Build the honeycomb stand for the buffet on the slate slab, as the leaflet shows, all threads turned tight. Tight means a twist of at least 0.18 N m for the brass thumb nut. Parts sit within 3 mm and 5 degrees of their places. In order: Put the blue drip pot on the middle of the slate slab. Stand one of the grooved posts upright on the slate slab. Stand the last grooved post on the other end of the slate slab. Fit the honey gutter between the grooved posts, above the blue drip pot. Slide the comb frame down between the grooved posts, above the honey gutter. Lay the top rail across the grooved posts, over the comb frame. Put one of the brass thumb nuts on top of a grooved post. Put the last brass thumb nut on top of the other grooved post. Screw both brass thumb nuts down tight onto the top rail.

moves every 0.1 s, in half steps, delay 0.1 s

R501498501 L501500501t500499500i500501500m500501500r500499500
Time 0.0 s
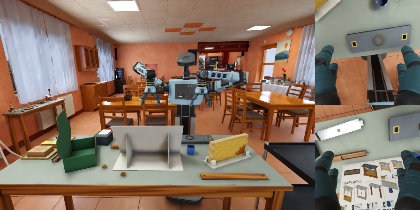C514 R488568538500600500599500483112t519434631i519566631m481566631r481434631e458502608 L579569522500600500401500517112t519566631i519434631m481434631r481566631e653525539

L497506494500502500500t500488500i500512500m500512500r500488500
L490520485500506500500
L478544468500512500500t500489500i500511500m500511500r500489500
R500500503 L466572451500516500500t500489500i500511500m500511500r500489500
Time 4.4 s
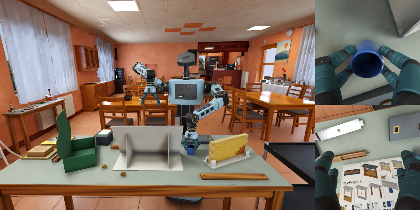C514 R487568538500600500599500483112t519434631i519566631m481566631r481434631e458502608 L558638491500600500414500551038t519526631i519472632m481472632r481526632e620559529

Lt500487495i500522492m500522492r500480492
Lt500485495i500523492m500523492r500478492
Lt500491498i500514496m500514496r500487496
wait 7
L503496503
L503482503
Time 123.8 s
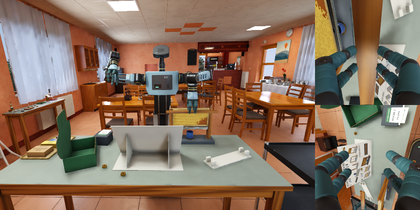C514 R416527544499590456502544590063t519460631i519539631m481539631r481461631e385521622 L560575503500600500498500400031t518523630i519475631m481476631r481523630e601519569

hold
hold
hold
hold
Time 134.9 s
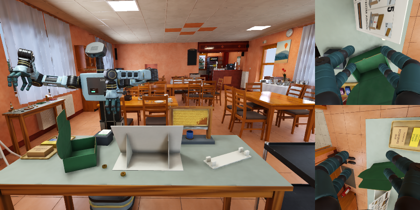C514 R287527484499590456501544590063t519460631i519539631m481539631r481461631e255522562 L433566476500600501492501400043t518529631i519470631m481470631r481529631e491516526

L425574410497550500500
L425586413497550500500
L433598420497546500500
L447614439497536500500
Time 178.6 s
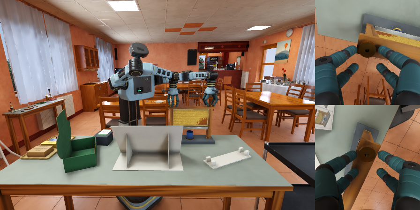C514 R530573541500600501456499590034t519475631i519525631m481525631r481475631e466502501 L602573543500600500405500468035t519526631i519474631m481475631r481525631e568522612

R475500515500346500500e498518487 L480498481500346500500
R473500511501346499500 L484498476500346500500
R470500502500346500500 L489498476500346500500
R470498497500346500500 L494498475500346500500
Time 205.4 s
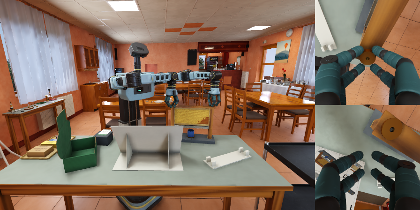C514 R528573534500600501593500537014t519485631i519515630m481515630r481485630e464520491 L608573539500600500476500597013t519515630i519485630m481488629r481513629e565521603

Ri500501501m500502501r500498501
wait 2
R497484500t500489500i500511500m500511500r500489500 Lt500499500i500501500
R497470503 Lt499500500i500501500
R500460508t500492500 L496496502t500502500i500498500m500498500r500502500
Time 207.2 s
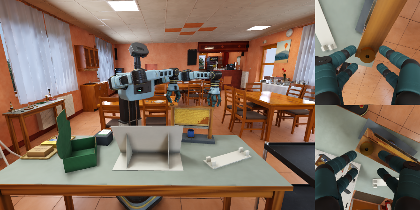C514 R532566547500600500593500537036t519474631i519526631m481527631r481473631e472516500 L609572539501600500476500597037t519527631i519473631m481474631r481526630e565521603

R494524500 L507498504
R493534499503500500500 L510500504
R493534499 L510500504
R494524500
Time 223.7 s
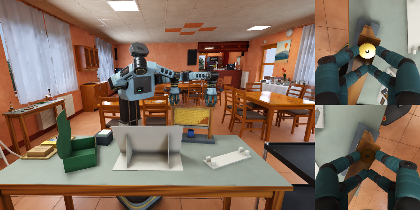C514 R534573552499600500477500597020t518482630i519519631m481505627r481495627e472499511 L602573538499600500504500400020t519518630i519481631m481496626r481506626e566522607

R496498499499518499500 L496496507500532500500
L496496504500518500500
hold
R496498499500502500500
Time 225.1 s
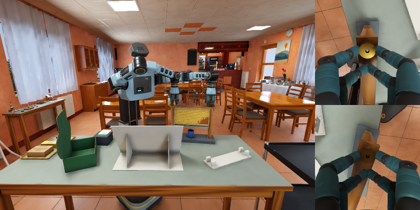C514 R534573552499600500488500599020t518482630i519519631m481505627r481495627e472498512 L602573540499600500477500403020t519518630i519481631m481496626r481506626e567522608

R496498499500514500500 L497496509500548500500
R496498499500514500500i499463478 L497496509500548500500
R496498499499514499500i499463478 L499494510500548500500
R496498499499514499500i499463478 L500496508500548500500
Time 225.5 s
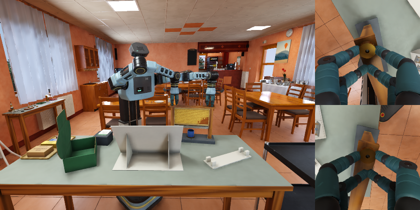C514 R534573552499600500496500600020t518482630i519519631m481505627r481495627e472498512 L602573541499600500450500414020t519518630i519481631m481496626r481506626e567522609

R496498499499512499500i499463478 L500496508499548499500t499475489i501537479r500478486
R494498497500512500500i498463478 L499496507499548499500
R496498496500514500500i498463478 L500496506499548499500i501537479
R496498496500514500500i498463478 L500496506500548500500i501537479
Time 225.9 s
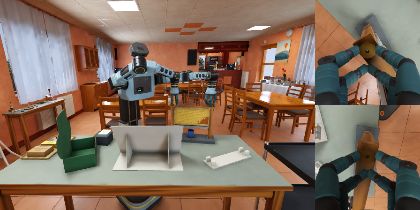C514 R534573551500600500501500600020t518482630i519519631m481505627r481495627e472497512 L603573542499600500431500428020t519518630i519481631m481495626r481506626e567523610

R496498499500514500500i498463478 L500496506500548500500i501537479
R496498499500512500500i498463478 L500496506500546500500i501537479
R496498499500510500500i498463478 L499496504500534500500t499475488i502537478
Ri498463478 Li502537478
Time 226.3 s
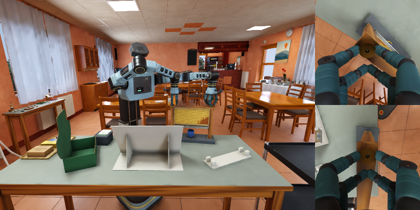C514 R534573551499600500508500600020t518482630i519519631m481505627r481495627e471497512 L604573543499600501414499450021t519518631i519481631m481495626r481506626e567523610

Ri498463478 L496496502i502537478
Ri498463478 Li502536479
Ri498463478 Li502537479
Ri498463478 Li502537479
Ri498463478 L496498502500500500500i502537479
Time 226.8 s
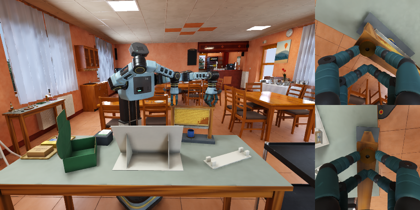C514 R534573551500600500509500600020t518482630i519519631m481505627r481495627e471497512 L604573543499600501412499453020t518518630i519482631m481495626r481506626e567523610

Ri498463478 Li502536479
Ri497463478 Li502536479
Ri497463478 L496498499i502536479
Ri497463478 L496498502i502537479
Ri497463478 Lt500476489i502537479
Rm500478485r500522485 Li500537478r500479486
Rm500479485 Lm500521486
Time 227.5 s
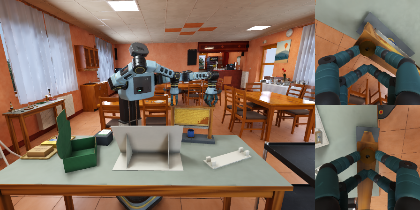C514 R534573551499600500509500600020t518482630i519519631m481505627r481495627e471497512 L604573543499600501412499453019t518517630i519482631m481495626r481506626e568523610

Rr500521485 Lm500520486r500480486
L496498499t500487496i500520492m500509494r500491494
L497496497499500499500t499500500i500500501m500497500r500503500
Rm500478485r500522485 L498494496t500502500i500498500m500494500r500506500
Lt500504500i500496500m500493501r500507501
Lt500506500i500495499m500487502r500512502
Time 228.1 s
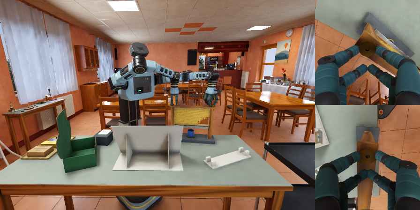C514 R534573551499600500509500600020t518482630i519519631m481505626r481495626e471497512 L604573543499600500412499453026t518521631i519478631m481491626r481510627e567523610

Ri497463477r500523485 Lt500506500i500495499m500486503r500513503
Rt501523490i496463477 Lt500503500i500498500m500488503r500511503
Ri496463477 Lt501500500m500492503r500507503
Ri496463477 Lt500499500r500504502
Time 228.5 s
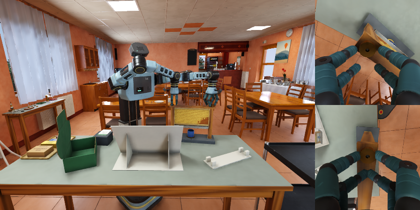C514 R534573551499600500510500600020t518482630i519519631m481505626r481495627e471497512 L604572543499600500412499453035t518526631i519475631m481478629r481522629e567523610

Ri496463477
Ri496463477
Ri496463477
Ri496463477
Ri496463477
Ri496463477
Ri496463477
Ri496463477
Ri496463477
Ri496463477
Ri495463477
Ri495463477
Ri495463477 L496500499
Ri495463477
Rt502523490i495463477
Ri495463477 L496498502
Ri495463477
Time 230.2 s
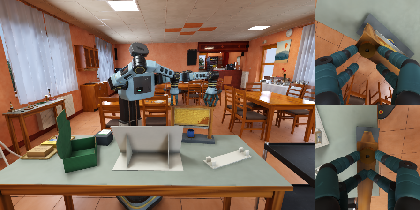C514 R534573551499600500509500600020t518482630i519519631m481505626r481495627e471497512 L604573543499600500412499453033t518525631i519475631m481475631r481525631e567523610

Ri495463477 L496498502
Ri495463477
Ri495463477
Ri495463477 L496500502t500496500i500505500m500505500r500495500
Ri495463477
Ri495463477 L496500502t500496500i500505500m500505500r500495500
Ri495463477 Lt500496500i500505500m500505500r500495500
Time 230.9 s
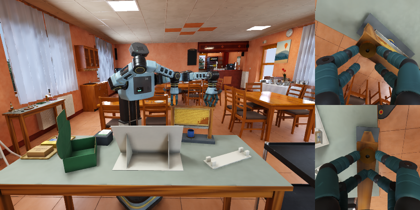C514 R534573551499600500509500600020t519482630i519518631m481505626r481495627e471497512 L604573543499600500412499453027t518522631i519479631m481479631r481521631e567523610

Ri495463477 Lt501500500i500501500m500501500r500499500
Ri495463477 Lt500497499i500506498m500505498r500495498
Ri495463477 Lt500494498i500511496m500509497r500491497
Ri495463477 Lt500492497i500514495m500511496r500489496
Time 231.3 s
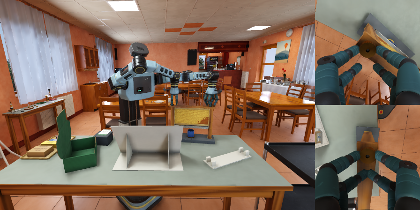C514 R534573551500600500509500600020t519482630i519518631m481505626r481495627e471497512 L604573543499600500412500453024t519521631i519480631m481483630r481517630e567523610

Ri495463477
Ri495463477 Lt500491498i500514496m500506498r500494498
Ri495463477
Ri495463477 Lt500494499i500510497m500498501r500502501
Ri495463477 Lt500497499i500506498m500494502r500506502
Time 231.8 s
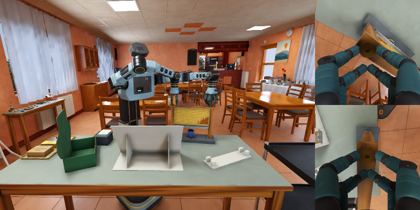C514 R534573551500600500509500600020t519482630i519518631m481505626r481495627e471497512 L604573543499600500412499453022t518520631i519481631m481493627r481507627e567523610

Ri495463477
Ri495463477
Ri495463477 L497498500500508500500t500493498i500511497m500502499r500497499
Ri495463477 L500498503500524500500t500489496i500517494m500509496r500491496
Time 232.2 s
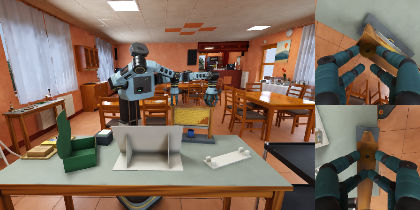C514 R534573551499600500509500600020t519482630i519518630m481505626r481495627e471497512 L604573543499600500411499454023t518520631i519480631m481488629r481512629e567523610

Ri495463477 L502498504500538500500t500488496i500518493m500511496r500489496
Ri495463477 L503498503500546500500i500519493
Ri495463477 L503498503500548500500t500488496
Ri495463477 L503498503500548500500t500486496i500521492m500508497r500493497
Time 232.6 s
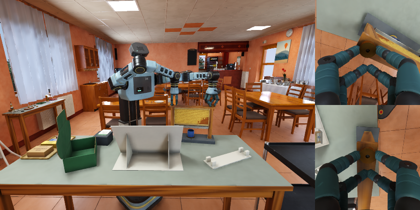C514 R534573551499600500509500600020t519482630i519518631m481505626r481495627e471497512 L605573543499600500404499472021t519519630i519481631m481494627r481506627e567523610

Ri495463477 L504498501500550500500t500484494i500524489m500511494r500489494
Ri495463477 L504498501499550499500t499481493i500528487m500514492r500486492
Ri495463477 L503498500499542499500t499479491i500531484m500517490r500483490
Ri495463477 Lt499477490i501534482m500519488r500480488
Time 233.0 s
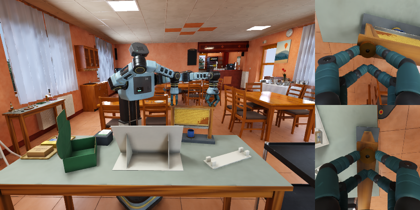C514 R534573551500600500509500600020t519482630i519518630m481505626r481495627e471497512 L607573543499600500400499499021t519519631i519481631m481495626r481506626e567523609

Ri495463477 L497498500t499475488i501536479m500521486r500478486
Ri495463477
Ri495463477 L496498499501502499500r500479486
Ri495463477
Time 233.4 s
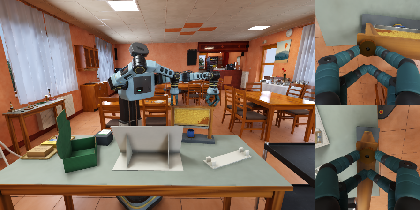C514 R534573551499600500509500600020t519481630i519518630m481505626r481495627e471497512 L607573544500600500400500507019t518518630i519482631m481495626r481505626e567523609

Ri495463477
Ri495463477 L496498502
Ri495463477
Ri495463477
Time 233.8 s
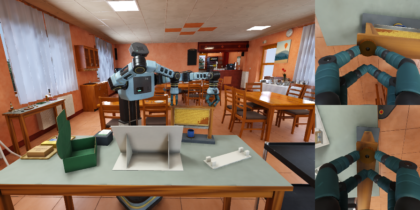C514 R534573551500600500509500600020t519481630i519518630m481505626r481495627e471497512 L607573544500600501400500507019t518518630i519482631m481495626r481505626e567523609

Ri495463477 L496498499
Ri495463477 L496498502
Ri495463477
Rr500522485 Lm500520486r500480486
Rm500479485r500521485 Lm500519486r500481486
L496498499t500478490i500534481m500518487r500482487
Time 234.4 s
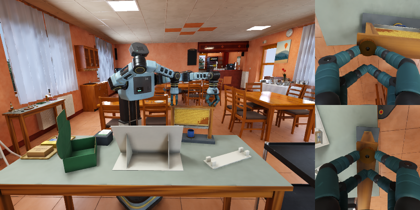C514 R534573551499600500509500600020t519482630i519518630m481505626r481495626e471497512 L607573544500600501400500507019t518518630i519482631m481495626r481505626e567523610

Lt500489496i500518493m500508495r500492495
L496498496t500501500i500499500m500497501r500503501
Rr500522485 Lt500502500i500498500m500494501r500506501
Rm500478485 Lt500504500i500496500m500493501r500507501
Lt500506500i500494500m500486502r500514502
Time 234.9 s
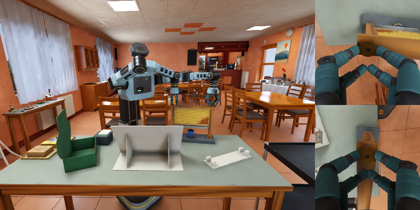C514 R534573551499600500509500600020t519482630i519518630m481505626r481495626e471497512 L607573544500600501400500507026t518521630i519479631m481490627r481510627e567523609

Lt500507500i500493500m500486503r500514503
Ri495463477 Lt500503501i500496500m500488503r500512503
Ri495463477 Li500499500m500492503r500508503
Ri495463477
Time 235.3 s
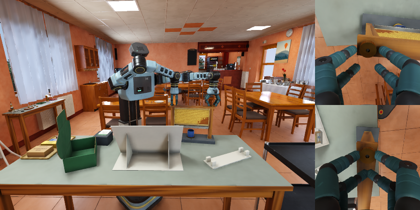C514 R534573551499600500510500600020t519482630i519518630m481505626r481495626e471497512 L607573543500600501400500507036t518527631i519474631m481477630r481523630e567523609

Ri495463477
Ri495463477 Lt501499500
Ri495463477 L496496502
Ri495463477 L493496499500482500500
Ri496463477 L489494497499456499500t500499500
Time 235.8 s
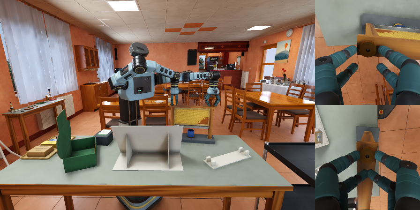C514 R534573551499600500510500600020t519482630i519518630m481505626r481495626e471497512 L607573544500600501400500507035t519526631i519474631m481474631r481526631e567523609

Ri496463477 L484494496499432499500
Ri496463477 L482496496499420499500
Ri496463477 L482496496500414500500
Ri496463477 L483498495500414500500
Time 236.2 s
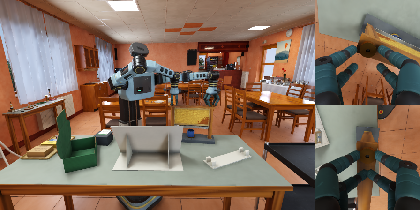C514 R534573551499600500510500600020t519482630i519518630m481505626r481495626e471497512 L605572543500600500404500470034t519525631i519474631m481474631r481526631e567523610

Ri496463477 L486498495500430500500
Ri496463477 L489498497500456500500
Ri496463477 Lt500501500
Ri496463477 L494498500
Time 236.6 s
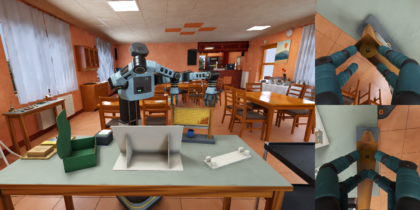C514 R534573551499600500510500600020t519482630i519518630m481505626r481495626e471497512 L604572542500600500421500438034t519525631i519474631m481474631r481526631e567523610

Ri496463477
Ri496463477
Ri496463477
Ri496463477 L496500499
Ri496463477 L496502499
Ri496463477 L496502499
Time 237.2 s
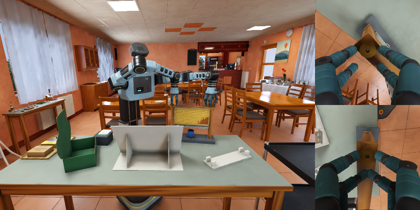C514 R534573551499600500510500600020t519482630i519518630m481505626r481495626e471497512 L604573542500600500422500437035t519526631i519474631m481474631r481526631e567523609

Ri496463477
Ri496463477 Lt500499500i500501500m500501500r500499500
Ri496463477 Lt500495500i500505500m500505500r500495500
Ri496463477
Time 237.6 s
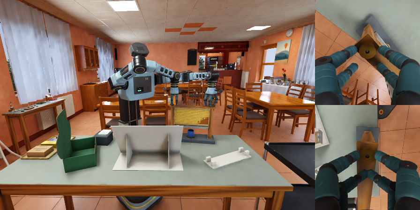C514 R534573551499600500510500600020t519482630i519518630m481505626r481495626e471497512 L604573542500600500422500437034t519526631i519475631m481474631r481525631e567523609

Ri496463477 Lt500501500i500505500m500505500r500495500
Ri496463477 Lt500503500i500505500m500505500r500495500
Ri496463477 Lt499500500i500501500m500502500r500498500
Ri496463477 Lt500494499i500505499m500504499r500495499
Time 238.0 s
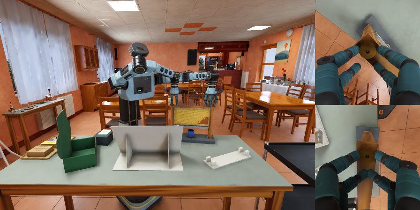C514 R534573551499600500510500600020t519482630i519518630m481505626r481495626e471497512 L604573542500600500422500437029t519525631i519479631m481480631r481519631e567523609

Ri496463477 Lt500490498i500510497m500508497r500492497
Ri496463477 Lt500490497i500513495m500512495r500489495
Ri496463477 Lm500509496r500491496
Ri496463477 Lt500491498i500514496m500507498r500493498
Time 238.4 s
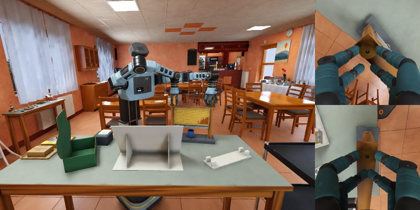C514 R534573551499600500510500600020t519482630i519518630m481505626r481495626e471497512 L604573542500600500422500437022t519519630i519481631m481489628r481511628e567523609

Ri496463477 Lt500492498i500514496
Ri496463477 Lm500502500r500498500
Ri496463477
Ri496463477
Ri496463477
Ri496463477
Ri496463477 Lt500489497i500519493m500505498r500495498
Ri496463477 L494500500499502499500t500481492i500530485m500516491r500484491
Ri496463477 Lt500476489i500536479m500522486r500478486
Ri496463477 L496500502500504500500i500537479
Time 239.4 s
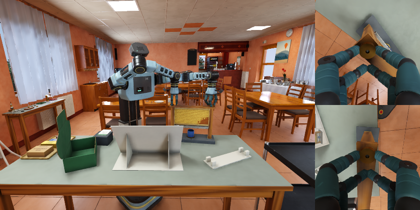C514 R534573551499600500510500600020t519482630i519518630m481505626r481495626e471497512 L604573542500600500422500437021t519519631i519481631m481494627r481506627e567523610

Ri496463477 L496498502500506500500t500475489i500538478m500522486r500478486
Ri496463477 L499498501500516500500
Ri496463477 L499498501500528500500
Ri496463477 L500498503500538500500
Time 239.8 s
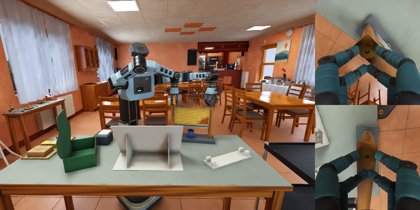C514 R534573551500600500510500600020t519482630i519518630m481505626r481495626e471497512 L604573542500600500420500440020t519518630i519481631m481495626r481505626e567523610

Ri497463477 L502498504500542500500
Ri497463477 L502498504500544500500
Ri497463477 L502498504500546500500
Ri497463477 L502498504500546500500
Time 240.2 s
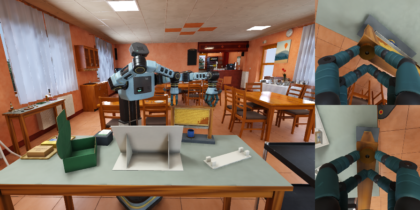C514 R534573551499600500510500600020t519482630i519518630m481505626r481495626e471497512 L605573542500600500408500462019t520517630i519481631m481495626r481505626e567523609

Ri497463477 L500498506500544500500
Ri497463477 L499498504500532500500
Rt500523490i497462477
Rt500522490i497462477
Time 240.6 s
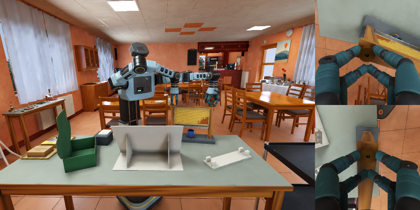C514 R534573551499600500510500600020t519483630i519519631m481505626r481495626e471497512 L606573542500600499402500481016t520515630i519483631m481495626r481505626e567524609

Ri497462477
Ri497462477
Ri497462476 L496498502500500500500
Ri497462476 Lt499479490i501537478
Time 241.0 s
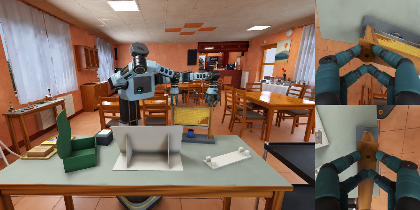C514 R534573551499600500510500600020t519483630i519520631m481505626r481495626e471497512 L606573542500600499401500484016t520515630i519483631m481495626r481505626e567524609

Ri497462476 L494498503i501536478
Ri497461476 Li501536478
Ri497461476 Li502535479
Ri497461476 Lt499483491i501531482m500519488r500481488
Ri497461476 L493498507t499493497i501514495m500508496r500492496
Ri497461476 L493498510t500501500i500499500m500499500r500501500
Ri497461476 Lt500503500i500497500m500496500r500504500
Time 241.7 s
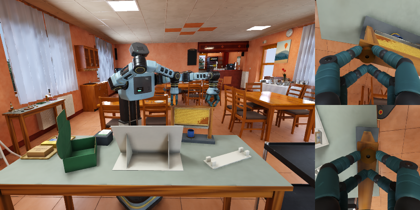C514 R534573551499600500510500600020t519483630i519520631m481505626r481495626e471497512 L606573542500600499401500484015t520515630i519483631m481494627r481505627e567524609

Ri497461476 Lt500504500i500496500m500494500r500506500
Ri497462476 Lt499508500i500494499m500488502r500512502
Ri497462476 Lt499508501i500494500m500487504r500514504
Ri497462476 Lt499507501i500495500m500488503r500512503
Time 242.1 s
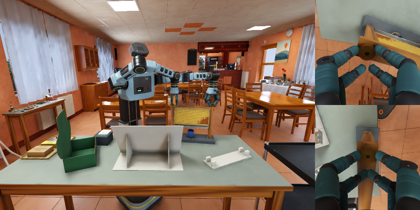C514 R534573551499600500510500600020t519483630i519519630m481505626r481495626e471497512 L606573543500600499401500484026t520520630i519478631m481488627r481511627e567524610

Ri497462477 Lt499502501i500499500m500492502r500508502
Ri497462477 Li500501500r500504501
Ri497462477 Lt500499500m500498501
Ri497462477 Lt500499500m500499501
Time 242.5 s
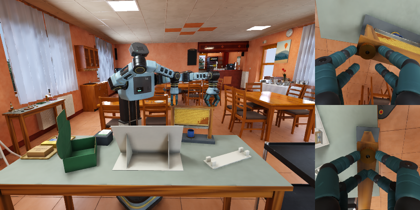C514 R534573551500600500510500600020t519483630i519519630m481505626r481495626e471497512 L606573543500600499401500484035t518526631i519475631m481477630r481523630e567524610

Ri497462477
Ri497462477 Lt500499500r500501500
Ri497462477 Lt500499500
Ri497462477
Ri497462477
Ri497462477
Ri497462477
Ri497462477
Ri497462477
Ri497462477 L494498503
Ri497462477 L494498506503500500500
Ri497462477
Ri497462477
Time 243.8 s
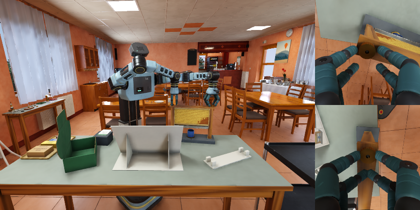C514 R534573551499600500510500600020t519483630i519519630m481505626r481495626e471497512 L606573543500600500401500484033t518524631i519475631m481476631r481524631e567524610

Ri497462477
Ri497462477 Lt500496500i500503500m500504500r500497500
Ri497462477 Lt500495500i500504500m500505500r500496500
Ri496462477 L496500502t500495500i500504500m500505500
Ri496462477 Lt500495500i500504500m500505500r500496500
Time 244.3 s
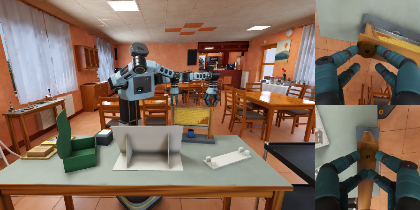C514 R534573551500600500510500600020t519483630i519519630m481505626r481495626e471497512 L606573543500600501401500484026t518520631i519478631m481480631r481521631e567524610

Ri496462477 Lt500499500i500501500r500496500
Ri496462476 Li500499500
Ri496462476 Lt500497499i500505499m500504499
Ri496462477 Lt500493498i500510497m500508497r500494498
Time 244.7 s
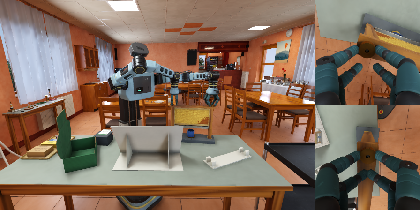C514 R534573551500600500510500600020t519483630i519519630m481505626r481495626e471497512 L606573543500600500401500484026t518520631i519478631m481483631r481518631e567524610

Ri496462477 Lt500490497i500514496m500512495r500490496
Ri496462476
Ri496462476 Lt500490497i500514496r500493498
Ri496462476 Lt500491497m500503499
